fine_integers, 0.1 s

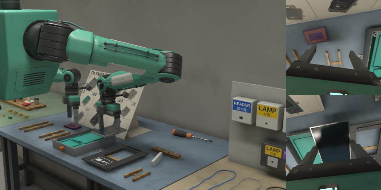R 437 -80 83, 1 -1 -100, -1 -100 1, 95. L 449 206 71, -1 1 -100, -33 -95 -1, 96. Base. Camera -654 -1344 638, 70 68 -23, 70 -72 0
43659,-7994,8323,31358,-108,135,9522,44924,20617,7141,-30882,5177,249,9581,0,0,0

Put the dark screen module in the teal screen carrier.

41328,-2614,8621,31401,-32,125,8535,47538,24954,6870,-31316,899,75,9581,-1,-4,-3
